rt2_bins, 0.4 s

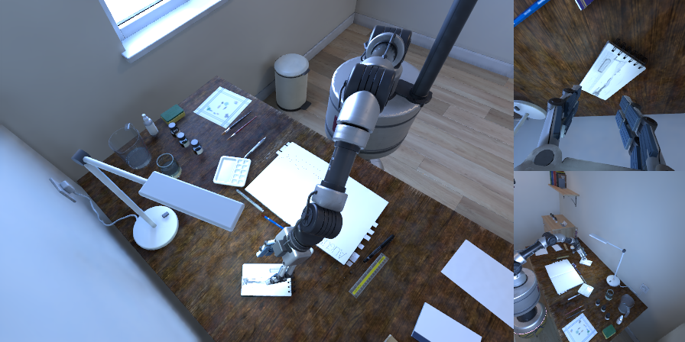R 756 114 109, 46 -26 -85, 49 87 0, 70. Camera 884 284 948, -34 -42 -84, -67 74 -10

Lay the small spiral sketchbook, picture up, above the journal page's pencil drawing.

0 143 120 98 127 130 128 149
